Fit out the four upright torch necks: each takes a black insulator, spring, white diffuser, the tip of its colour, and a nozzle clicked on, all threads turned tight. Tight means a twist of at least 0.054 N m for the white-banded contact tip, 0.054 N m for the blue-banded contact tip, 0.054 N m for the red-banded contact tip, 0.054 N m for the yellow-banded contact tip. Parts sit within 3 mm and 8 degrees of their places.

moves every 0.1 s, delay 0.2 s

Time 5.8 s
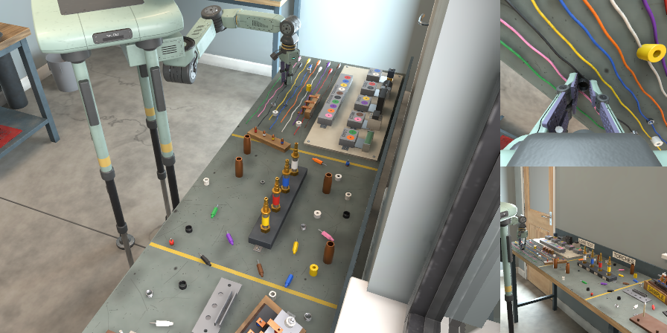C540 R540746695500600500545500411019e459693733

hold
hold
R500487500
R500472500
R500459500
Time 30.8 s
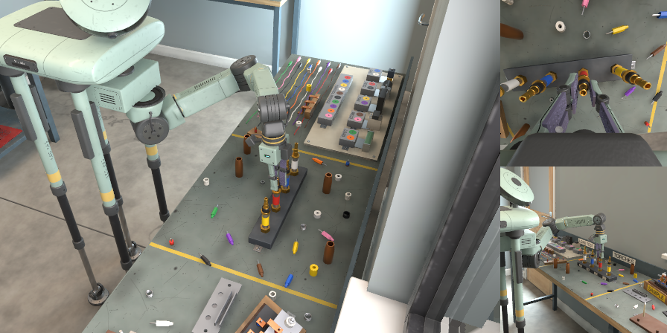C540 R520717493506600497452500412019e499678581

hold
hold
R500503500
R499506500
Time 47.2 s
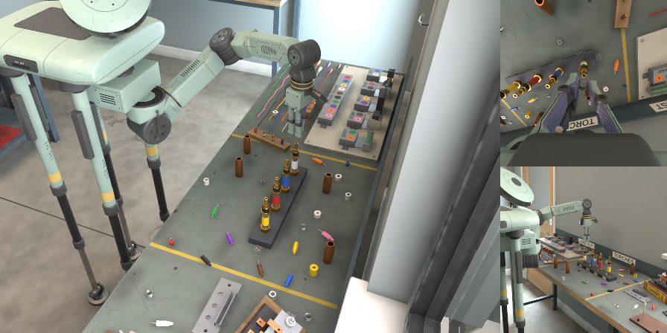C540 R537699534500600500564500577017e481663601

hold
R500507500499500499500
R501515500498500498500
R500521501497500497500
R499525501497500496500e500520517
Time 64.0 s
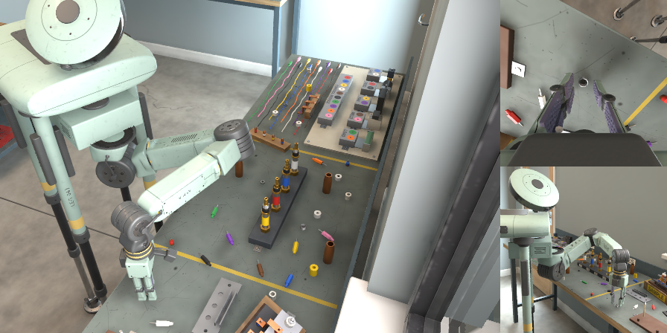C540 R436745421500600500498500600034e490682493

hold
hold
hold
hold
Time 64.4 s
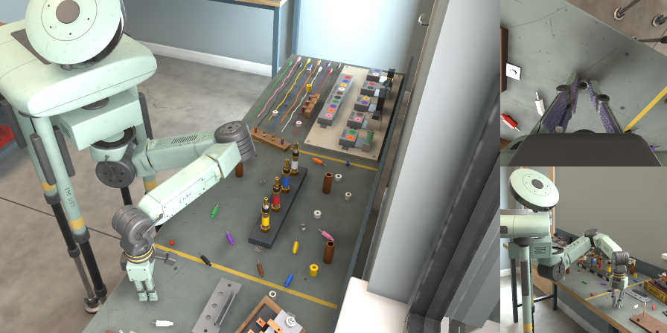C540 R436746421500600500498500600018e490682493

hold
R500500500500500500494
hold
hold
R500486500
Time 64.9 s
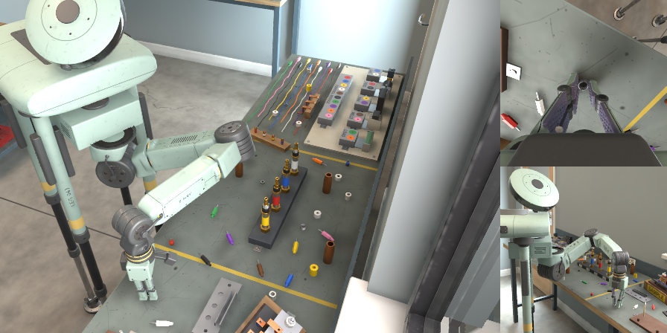C540 R436746421500600500498500600017e490682493

R502471501
R509460507e498488514
R516458514e499491524
R526463521e500495534
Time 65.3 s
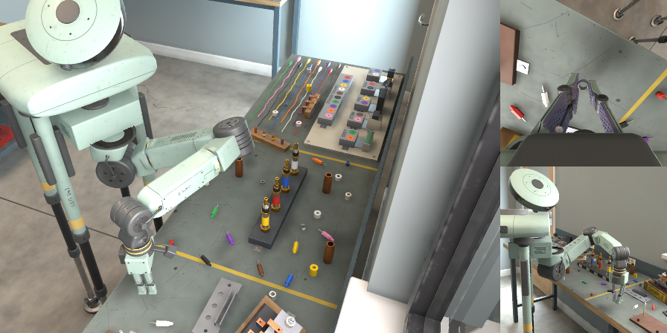C540 R438733423500600499498501600017e489678496

R533470527e500500541
R538477532e500506546
R540483534e498509546
R540486533e495508545
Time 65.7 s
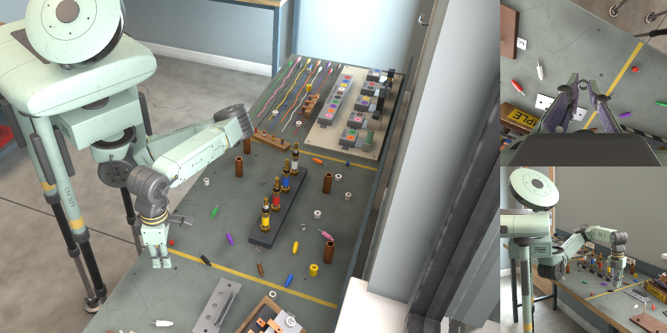C540 R450722433500600499498501600017e489678513

R540487533e488497547
R541488534e485496545
R540488534e483495542
R540488534e481494539
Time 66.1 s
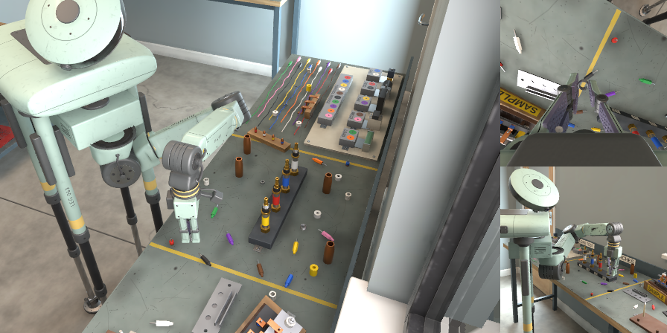C540 R467716448500600499498501600017e485679533

R541487534e482495533
R541487534e479491530
R540488533e482493525
R540487533e485497521
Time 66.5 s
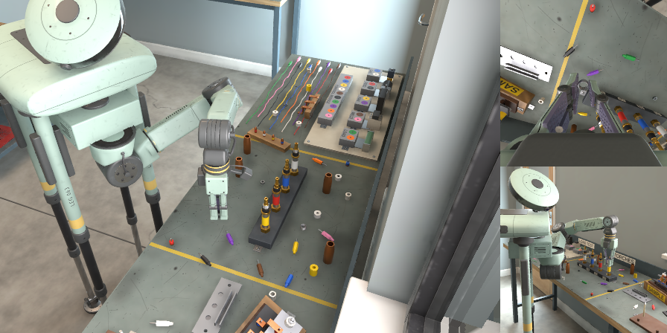C540 R487710464499600500498500600017e476677548

R539488532e483491517
R540488533e485491514
R539487533
R540487533
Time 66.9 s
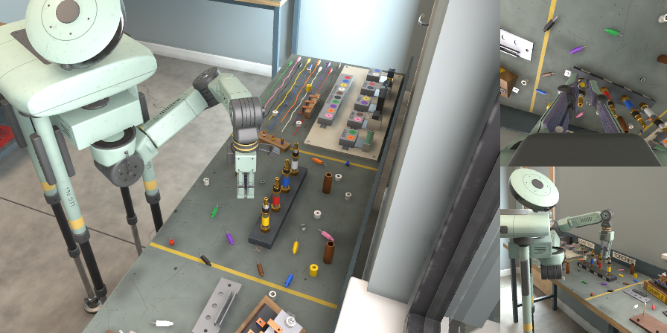C540 R501705477499600500498500600017e470674556

R538489531
R532490527e496494501
R523493519e496493500
R512496509
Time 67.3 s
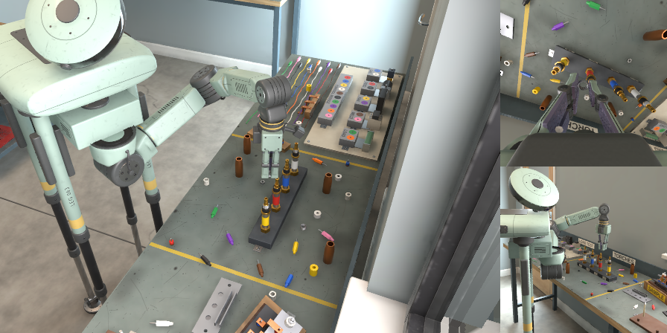C540 R518700492499600500498500600017e468674558

R505499503
hold
hold
R499508498500500501500
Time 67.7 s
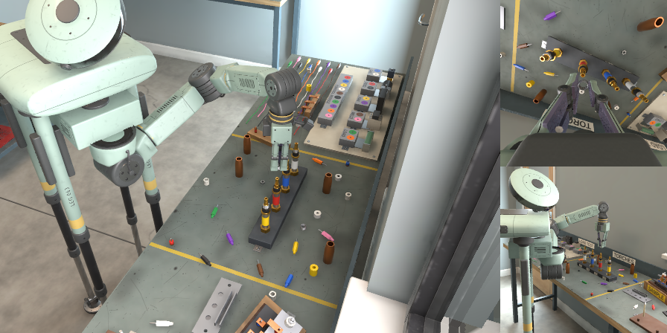C540 R520699493500600500498500600017e468673558

R499516498500500502500
R500522498500500504500
R501525499500500505500e502505501
R502524500500500507500e500499499
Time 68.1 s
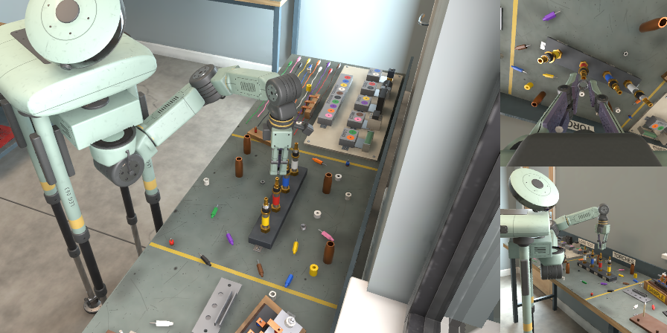C540 R520705493497600500498500600017e469676558

R503520501500500507500e502500497
R502513500
R501508500
R499505500
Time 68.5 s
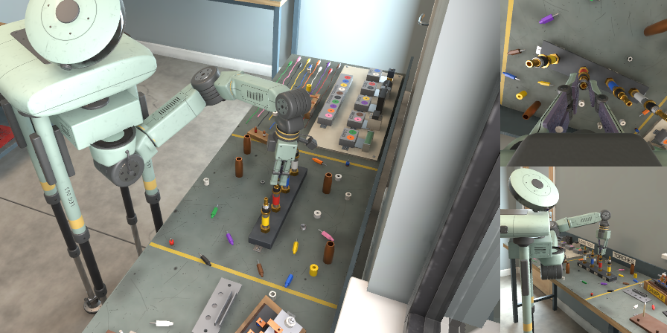C540 R521713493488599500498500600017e470676557

R497503500499499498500
R497502499499500493500
R498502499500500490500
R499501499500500492500
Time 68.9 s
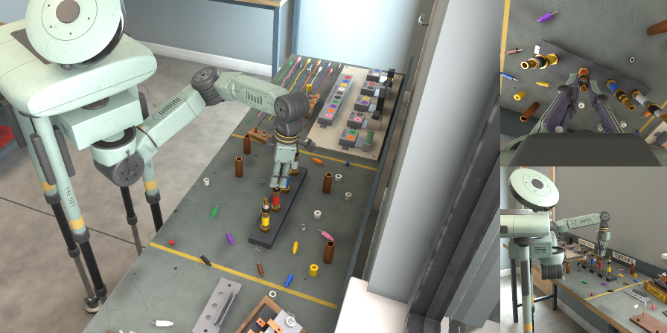C540 R520715493493600500498500600017e468677560

hold
hold
R500502499
R500504499
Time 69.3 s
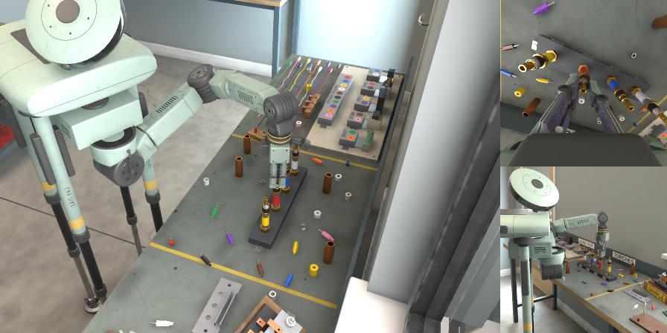C540 R520715493500600500498500600017e466676562

R500505499
R500504499
hold
hold
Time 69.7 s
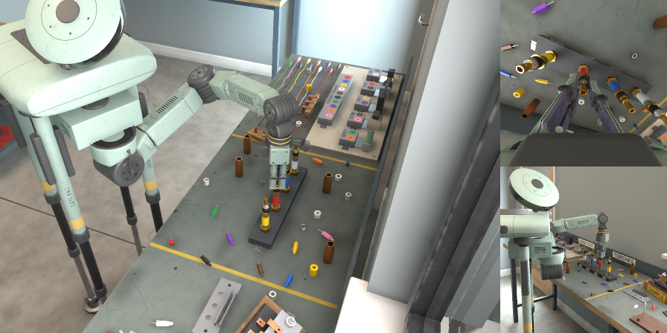C540 R520717493500600500498500600017e466677562

R500501499500500500510
R500501499500500500507
hold
hold
R500497500500500500510
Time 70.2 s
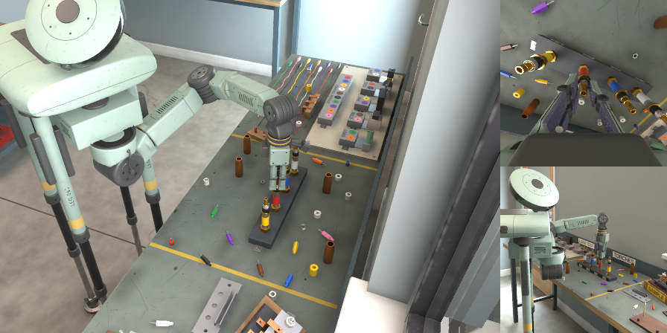C540 R520717493500600500498500600024e466677562

R500487500
R501475499
R504465497500499500500
R510464494e511493483
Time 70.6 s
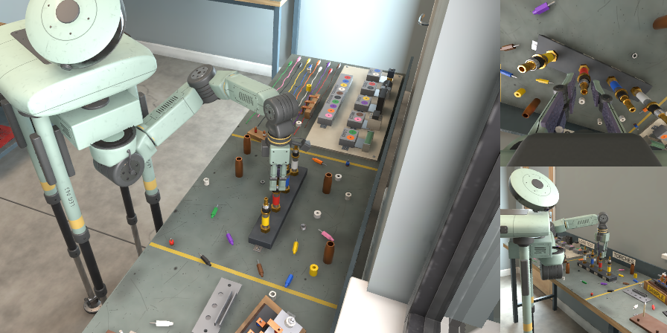C540 R520711493500600500498500600034e466675561

R520487487500499500500e518502480
R529517481500499500500
R531532479
R530536480500499500500
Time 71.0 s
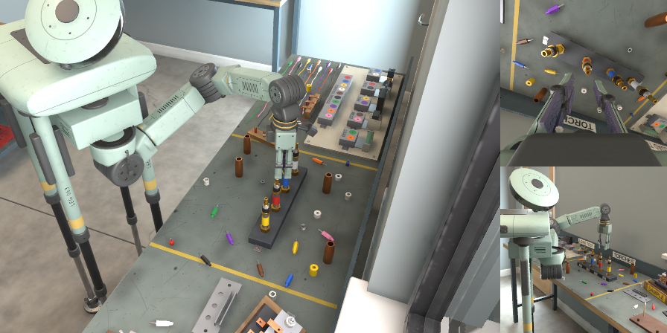C540 R526704489500600500496500600034e472674553

R525540483500498499500
R520544487
R513546492500499499500
R506546496
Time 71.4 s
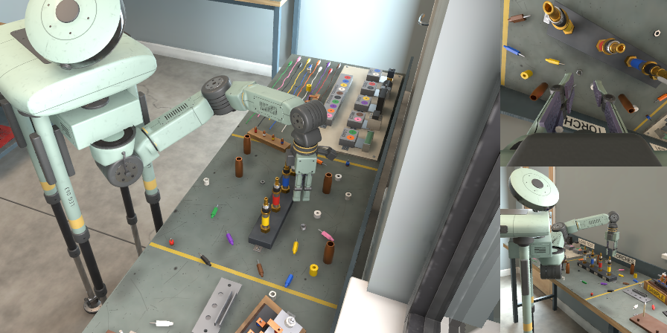C540 R538720481499600500494500600034e480681546

R501539499
R500527500
R500514500500499500500
hold
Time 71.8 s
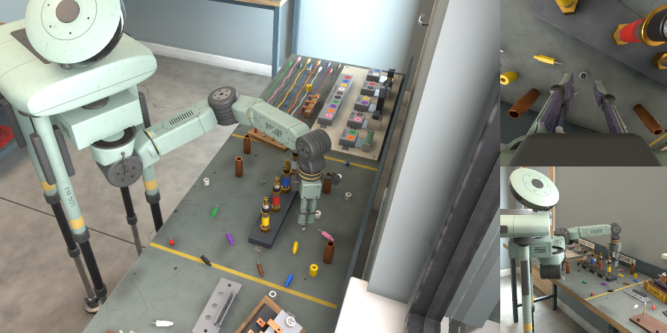C540 R540738479500600500494500600034e482689547

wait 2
R500500500
R500501500
R499507500
R499513500
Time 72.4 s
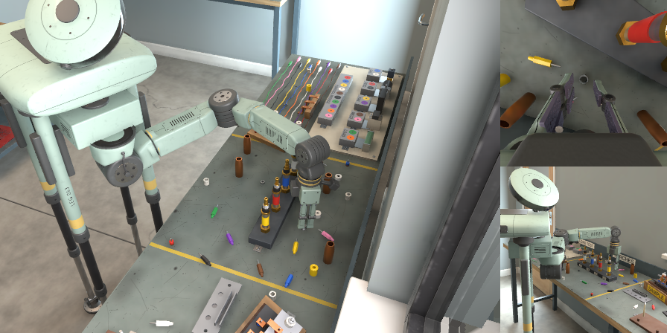C540 R540740479500600500493500600034e482690547

R500515500
R500512500500500500479
R500508500
R500504500
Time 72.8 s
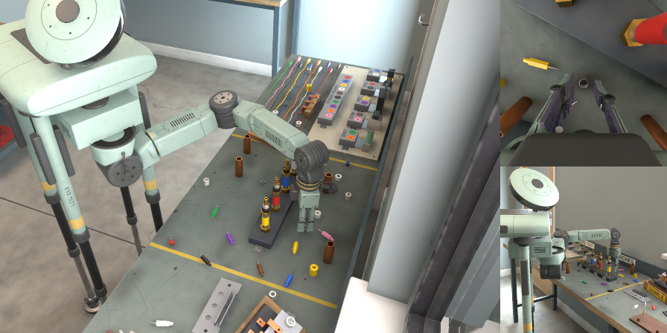C540 R540745479500600500493500600034e482692548

hold
hold
hold
hold
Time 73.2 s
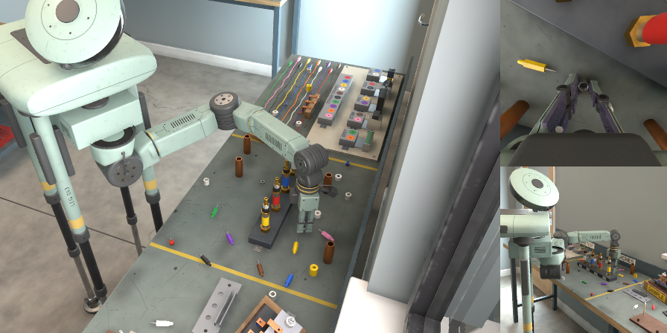C540 R540747479500600500493500600017e482693548

R500500500500500500494
hold
hold
R500487500
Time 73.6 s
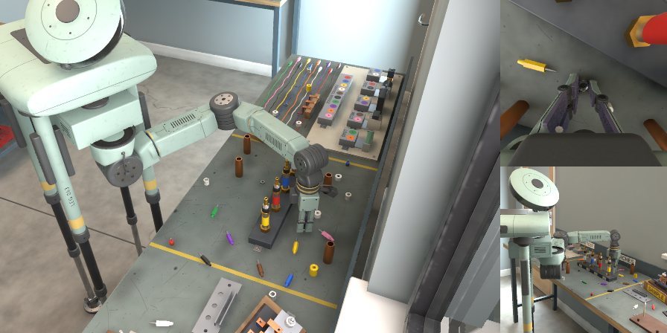C540 R540747479500600500493500600017e482693548

R500473500
R500460501
R499454504500500500500
R496453511
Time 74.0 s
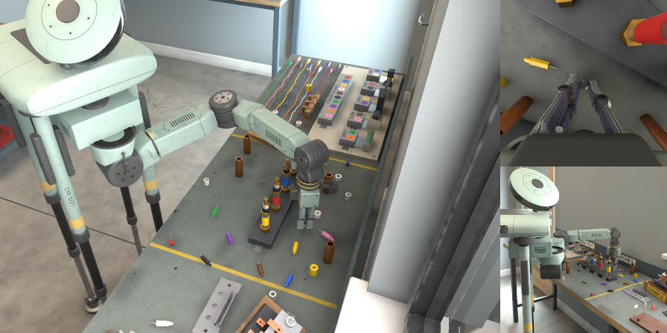C540 R540739479500600500493500600017e481688547

R494455518
R492459525
R490464531
R488469536
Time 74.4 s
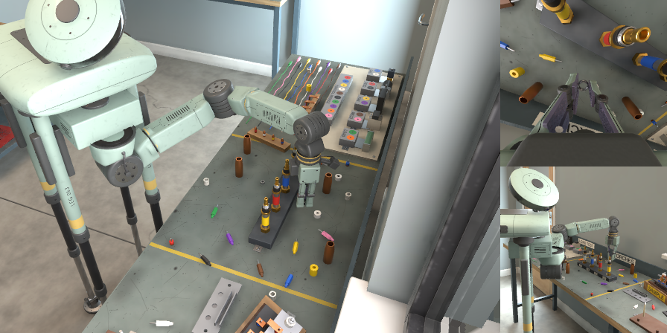C540 R538717487500600500493500600017e476678550

R487473539
R486477541
R486480540e480497521
R489484533
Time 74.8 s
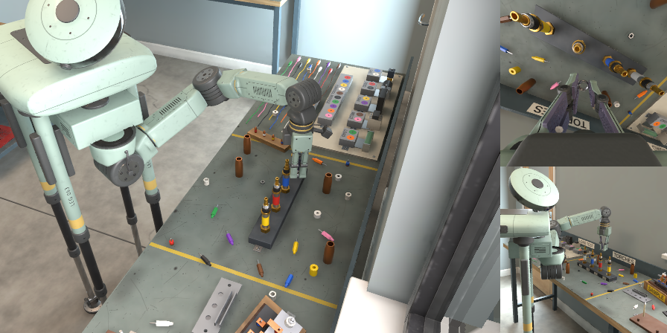C540 R533706501500600500493500600017e467674559

R492489524
R496495512
R499498504
hold
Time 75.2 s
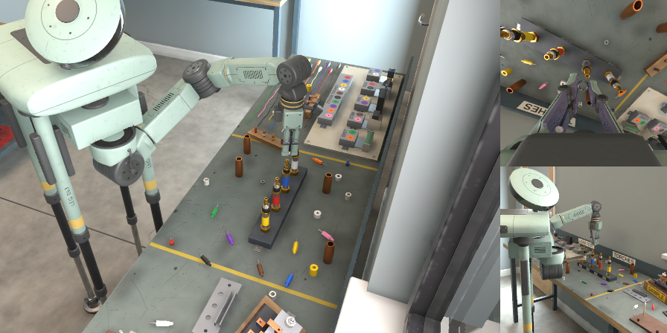C540 R528699514500600500493500600017e461673564

hold
R501508500500500501500
R501516500500500502500
R501523500500500504500
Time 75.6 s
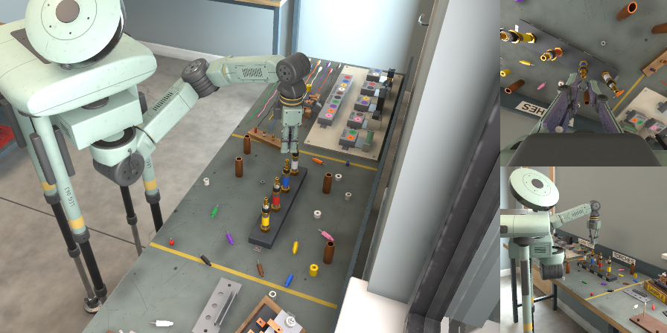C540 R528700514500600500493500600017e462673564

R501525499499500505500
R502523500499500506500e505506498
R503519500500500507500e503497495
R502513500e502496496
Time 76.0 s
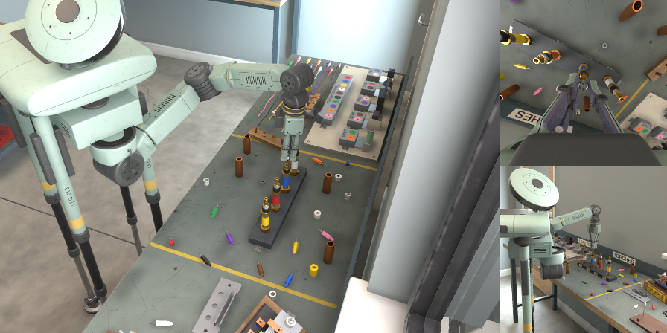C540 R529711514492600499493500600017e464677564

R501508500
R499505500
R497503500499500498500
R497502499500500493500
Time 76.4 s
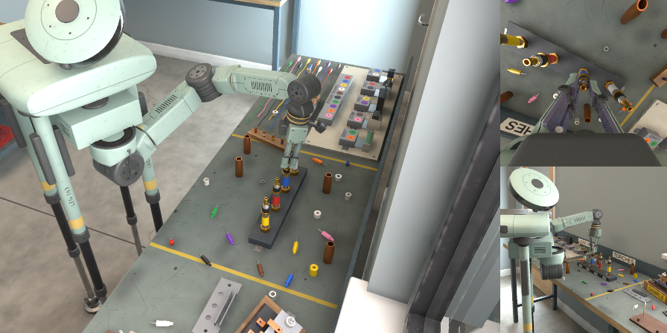C540 R529715514488599500493500600017e464677564

R498501499500500489500
R498500500500500492500
hold
R500500499
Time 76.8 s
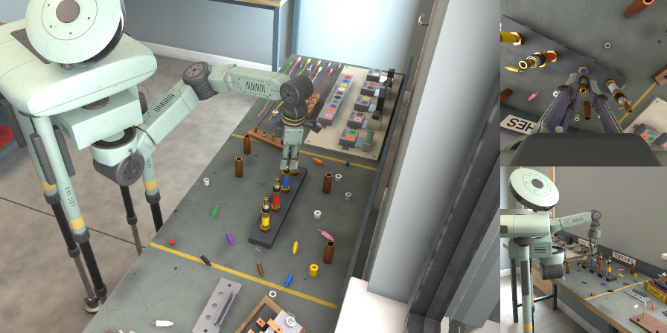C540 R528715514500600500493500600017e459677568

hold
hold
R500502500
R500504500
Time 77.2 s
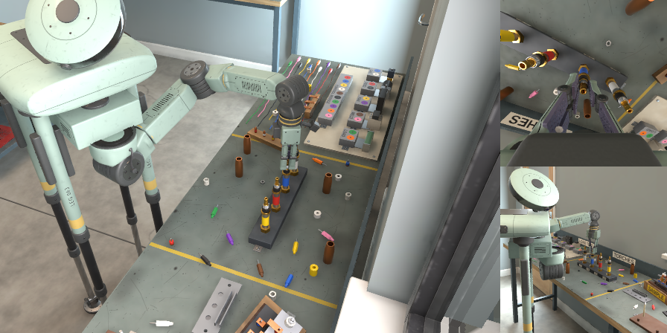C540 R528715514500600500493500600017e459677568

R500505500
hold
R500501499
hold
